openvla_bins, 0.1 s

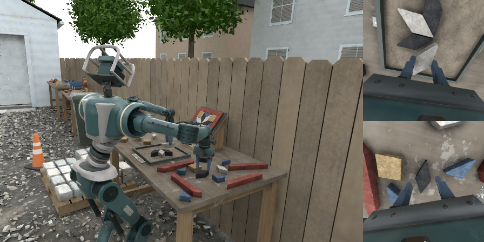R 122 261 1375, -4 97 24, 84 16 -51, 58. L -88 150 1701, -3 97 23, -54 -21 82, 40. Base. Camera 623, 3 -97 -23

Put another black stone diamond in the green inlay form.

128 134 130 128 128 128 134 129 130 128 128 128 128 70 128 128 128
